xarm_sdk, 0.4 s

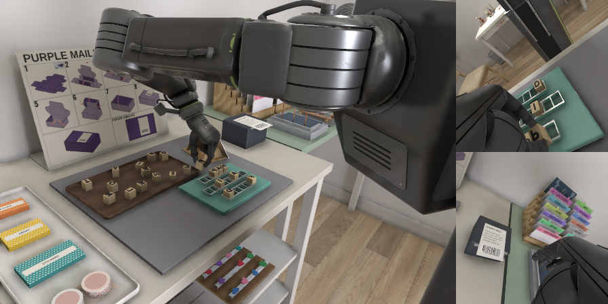R 553 -134 1050, 0 0 -100, 100 0 0, 81, tips 13 -10 103, 18 89 104, 3 90 105, -11 90 102, -24 88 86. L 474 205 877, 5 5 -100, 76 64 7, 7, tips 13 -26 104, 13 -53 105, 5 -38 52, -8 -35 48, -18 -35 43. Base. Camera -247 459 1275, 82 -37 -43, -37 -92 9
right.set_servo_cartesian([552.7, -134.5, 1050.4, -179.9, 0.1, 89.9])
right.set_gripper_position(850)
right.move_thumb(12.5, -10.3, 103.3)
right.move_index(17.8, 89.0, 104.3)
right.move_middle(3.3, 89.6, 105.3)
right.move_ring(-10.5, 89.9, 102.2)
right.move_little(-23.7, 87.8, 85.8)
left.set_servo_cartesian([473.6, 204.7, 876.5, 175.8, -0.2, 130.1])
left.set_gripper_position(76)
left.move_thumb(12.8, -25.7, 104.4)
left.move_index(13.2, -53.3, 105.2)
left.move_middle(5.5, -37.7, 52.3)
left.move_ring(-8.1, -34.9, 47.6)
left.move_little(-18.4, -35.3, 42.8)
base.move(0.0, 0.0, 0.0)

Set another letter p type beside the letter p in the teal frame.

right.set_servo_cartesian([552.7, -135.3, 1050.1, -179.9, 0.0, 89.9])
left.set_servo_cartesian([468.0, 181.9, 869.7, 180.0, 0.2, 119.1])
left.set_gripper_position(0)
left.move_thumb(14.8, -36.7, 101.4)
left.move_index(14.8, -42.1, 101.6)
left.move_middle(5.4, -37.7, 52.3)
left.move_ring(-9.1, -35.9, 46.6)
left.move_little(-18.1, -35.3, 42.7)
base.move(0.0, -0.2, 0.0)
